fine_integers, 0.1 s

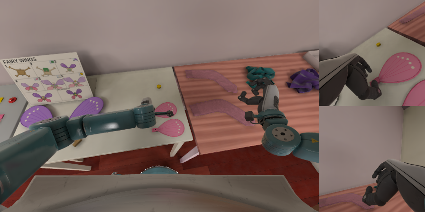R 468 -344 196, 79 20 -57, 55 -64 54, 17, tips 17 25 106, 17 70 108, 6 44 74. L 451 39 26, 5 -13 -99, -95 -31 0, 16, tips 17 -25 107, 17 -68 108, 6 -44 74. Base. Head 0 60. Camera 168 0 575, 50 0 -87, 0 -100 0
46814,-34436,19579,23134,12106,13200,1691,1670,2477,10617,1733,6951,10803,641,4385,7432,45082,3935,2602,24741,-17969,1762,1631,1697,-2474,10672,1723,-6848,10805,633,-4361,7408,0,0,0,-10,10463

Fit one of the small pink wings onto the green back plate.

46811,-34431,19576,23135,12107,13200,1710,1667,2416,10617,1702,6967,10781,642,4386,7443,45098,3939,732,24740,-17968,1777,1632,1662,-2414,10624,1786,-6834,10807,634,-4360,7416,4,14,1,-26,10455
